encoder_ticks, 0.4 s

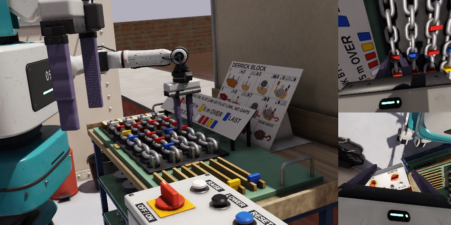R joints 144 57 -100 120 -46 106 -114, 289 -235 329, 0 0 -100, 0 100 0, 128. L joints 72 82 -72 85 -92 90 -60, 410 555 72, 0 0 -100, -88 -47 0, 33. Torso joints 370. Base. Camera 470 -797 454, -8 97 -24, 99 7 -8
3683,2696,914,3409,1519,3254,756,128,2871,2986,1225,3015,997,3070,1370,33,370,0,0,2048

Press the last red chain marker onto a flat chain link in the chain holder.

3683,2697,913,3410,1518,3253,757,128,2870,2985,1225,3014,997,3070,1370,48,370,0,0,2048
